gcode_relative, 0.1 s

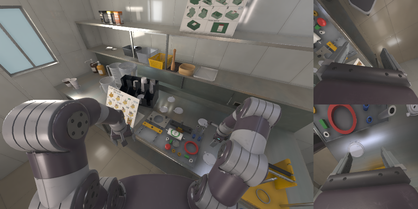R 392 -413 174, 8 -1 -100, 80 -60 7, 85. L 322 186 296, 1 0 -100, -28 96 0, 94. Base. Camera 24 -1 882, 72 0 -69, 0 -100 0

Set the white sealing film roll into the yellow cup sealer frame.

T1 G91 G1 X10.2 Y23.3 Z-4.7 A0.0 B1.1 C-0.7 S85.3
T2 G91 G1 X0.3 Y0.3 Z-0.1
